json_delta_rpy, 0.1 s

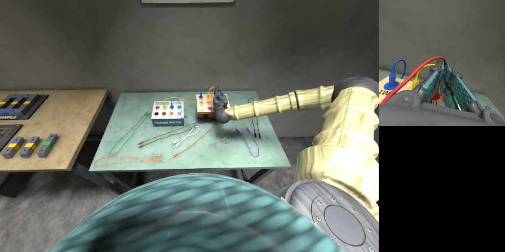R 784 -402 218, 97 -26 -2, -26 -97 0, 5. Base. Head -16 53. Camera 122 -21 809, 58 -17 -80, -28 -96 0

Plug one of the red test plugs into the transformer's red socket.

{"arm": {"position": {"x": -0.2, "y": 0.7, "z": -3.6}, "grip": 0.00}}
